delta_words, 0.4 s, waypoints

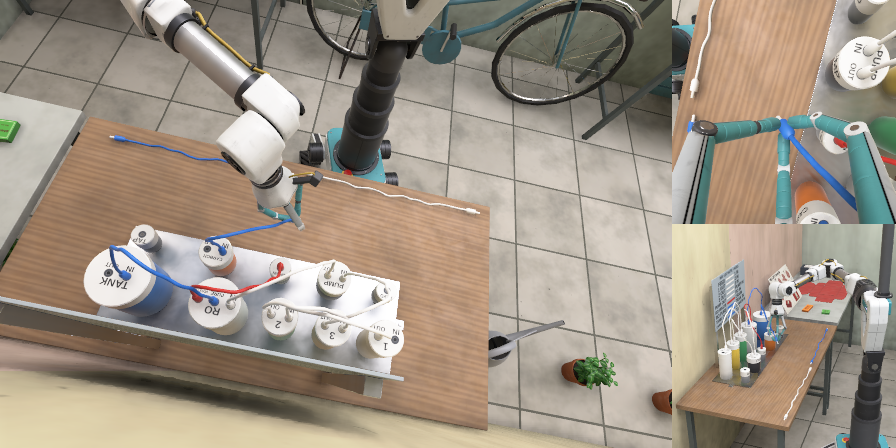R 1 749 319, 25 97 2, -43 13 -89, 9, tips 0 -11 197, 11 5 198, -9 5 199. Base. Camera 909, 12 92 38, 99 -13 0

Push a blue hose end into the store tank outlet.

R left 140 up 55 away 21 tipnear 11 ccw 24 tipleft 8 close 3t500512495i477489490m522491490 B500500500
